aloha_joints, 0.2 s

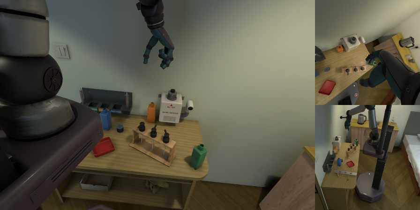R joints -12 13 -30 110 -4 41 31, 465 -110 455, -21 21 -95, 69 -66 -30, 64, tips 15 7 124, 24 87 125, 6 86 125, -10 40 66, -21 39 60. Torso joints 789. Base. Camera -127 -327 676, 79 25 -55, 35 -93 8
[-0.213, 0.235, -0.520, 1.919, -0.061, 0.711, 0.534, 0.67, 0.015, 0.007, 0.124, 0.024, 0.087, 0.125, 0.006, 0.086, 0.125, -0.010, 0.040, 0.066, -0.021, 0.039, 0.060, 0.789, 0.000, 0.000, 0.000]

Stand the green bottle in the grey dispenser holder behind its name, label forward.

[-0.134, 0.383, -0.572, 1.931, 0.004, 0.609, 0.636, 0.68, 0.015, 0.007, 0.124, 0.024, 0.087, 0.125, 0.006, 0.086, 0.125, -0.010, 0.040, 0.066, -0.021, 0.039, 0.059, 0.789, 0.000, 0.000, 0.000]
